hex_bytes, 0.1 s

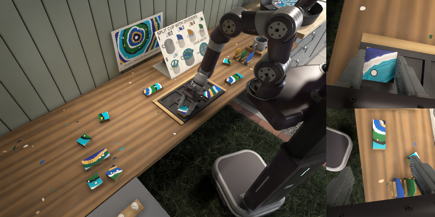R 580 607 1049, -53 84 -14, -66 -31 68, 94. L 101 792 714, -43 82 -38, -67 -1 74, 50. Base. Camera 844, -1 74 67, 100 1 0

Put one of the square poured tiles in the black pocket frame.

8008008008008008000007F17FD8188097F5807934800800800
